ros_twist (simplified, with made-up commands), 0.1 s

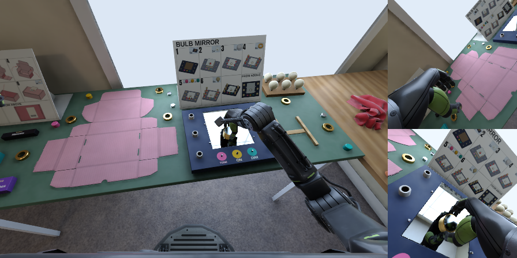R 507 -146 48, 1 1 -100, 99 13 1, 44, tips 16 17 124, 24 76 126, 7 76 126, -10 43 56, -22 42 51. L 362 483 309, 1 -1 -100, -98 19 -1, 45, tips 15 -17 124, 21 -77 125, 4 -77 125, -12 -78 122, -27 -80 109. Base. Head 0 52. Camera 97 2 578, 62 0 -78, 0 -100 0

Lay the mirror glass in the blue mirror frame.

right_twist: {linear: {x: 0.000, y: 0.000, z: 0.000}, angular: {x: 0.00, y: 0.00, z: 0.00}}
right_gripper: {position: 0.062}
right_thumb: {thumb_x: 0.000, thumb_y: -0.050, thumb_z: 0.001}
right_index: {index_x: 0.001, index_y: 0.046, index_z: 0.000}
right_middle: {middle_x: -0.004, middle_y: 0.046, middle_z: 0.000}
right_ring: {ring_x: 0.001, ring_y: -0.002, ring_z: 0.021}
right_little: {little_x: 0.001, little_y: -0.015, little_z: 0.029}
left_twist: {linear: {x: 0.000, y: 0.000, z: 0.000}, angular: {x: 0.00, y: 0.00, z: 0.00}}
left_gripper: {position: 0.045}
left_thumb: {thumb_x: 0.000, thumb_y: 0.000, thumb_z: 0.000}
left_index: {index_x: 0.000, index_y: 0.000, index_z: 0.000}
left_middle: {middle_x: 0.000, middle_y: 0.000, middle_z: 0.000}
left_ring: {ring_x: 0.000, ring_y: 0.000, ring_z: 0.000}
left_little: {little_x: 0.000, little_y: 0.000, little_z: 0.000}
cmd_vel: {linear: {x: 0.000, y: 0.000}, angular: {z: 0.00}}
head: {pan: 0.00, tilt: 0.00}
